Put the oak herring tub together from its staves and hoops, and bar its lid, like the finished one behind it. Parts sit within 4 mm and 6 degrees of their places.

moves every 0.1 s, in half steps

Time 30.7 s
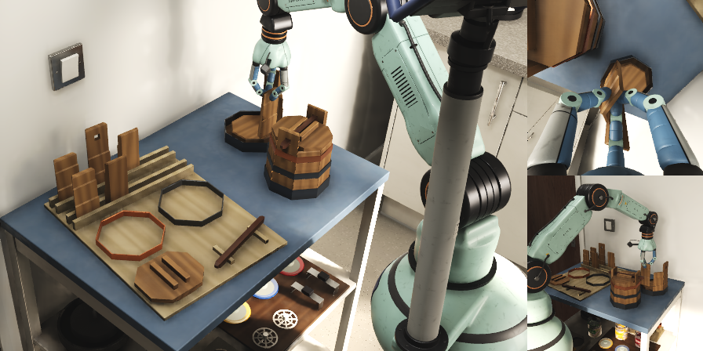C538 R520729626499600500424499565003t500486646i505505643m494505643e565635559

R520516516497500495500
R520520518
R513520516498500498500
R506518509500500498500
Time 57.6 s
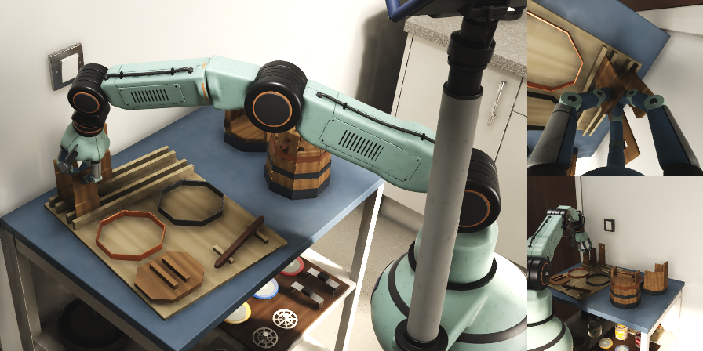C538 R422735546481596521433472569005t500486645i506507643m494507643e519664518

R515424511501502504500
R531428524499506506500
R558450544500512510500
R577480558499514515500
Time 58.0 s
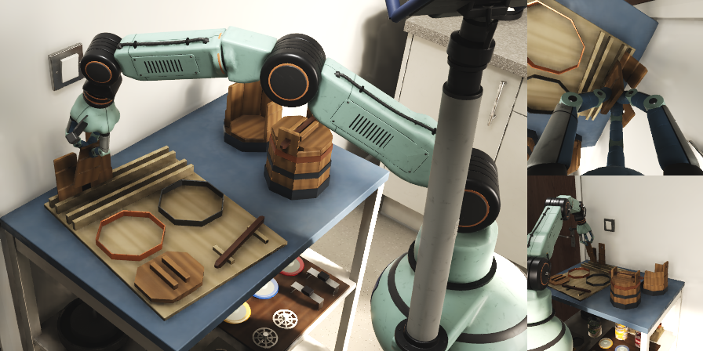C538 R429721551477595522438468572003t500486646i505506643m494506643e527648520

R588494564499516516500
R589500566497516517500
R589502566496516513500
R587502566496516511500
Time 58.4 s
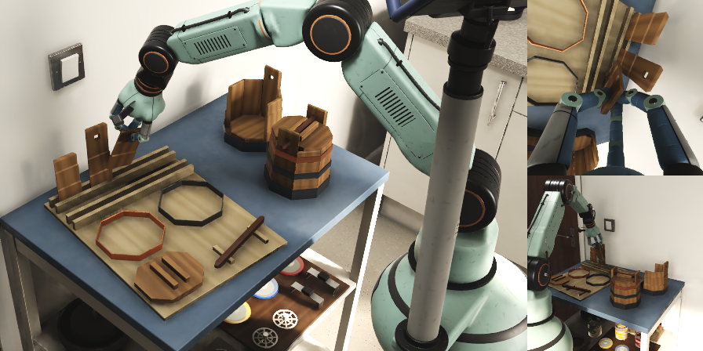C538 R448721566468592523451463579003t500486646i505506643m494506643e543629525

R585504569493516507500
R582506571490516502500
R580506572489518498500
R575506571489518496500
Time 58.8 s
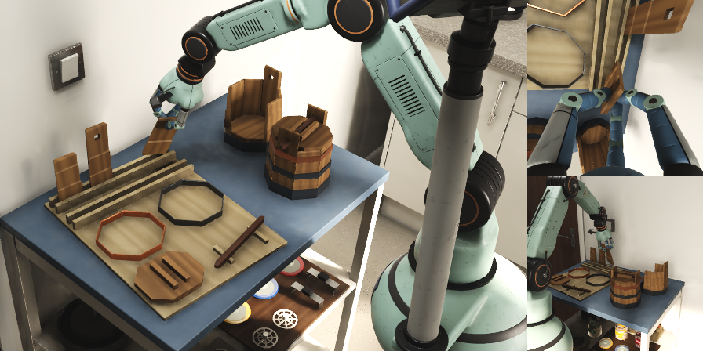C538 R466722581467592522463466587003t500486646i505506643m494506643e553623531

R576508573486516493500
R574508573486516491500
R571510571485518489500
R569512572485518487500
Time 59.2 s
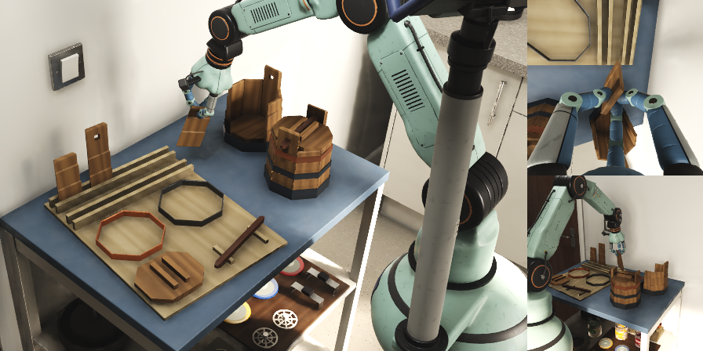C538 R480723595474595516472476593003t500486646i505506643m494506643e558624539

R567512572487516484500
R567512572486516482500
R567512572486518480500
R566512573486518480500
